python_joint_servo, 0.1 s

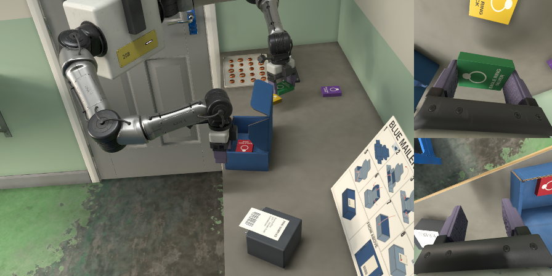R joints 65 31 -63 83 67 -100 20, 597 -194 959, -1 0 -100, -43 90 0, 59. L joints 93 49 -113 99 85 -64 27, 544 278 932, 10 -4 -99, 41 91 0, 73. Torso joints 358. Base. Camera 1242 -996 1776, -53 61 -59, 80 59 -11
right.servo_j([1.139, 0.541, -1.105, 1.453, 1.176, -1.748, 0.351])
right.gripper.move(0.059)
left.servo_j([1.622, 0.859, -1.964, 1.733, 1.492, -1.118, 0.465])
left.gripper.move(0.073)
torso.move(0.358)
base.move(0.000, 0.000, 0.000)

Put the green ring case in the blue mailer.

left.servo_j([1.616, 0.825, -1.961, 1.864, 1.408, -1.146, 0.818])
left.gripper.move(0.063)
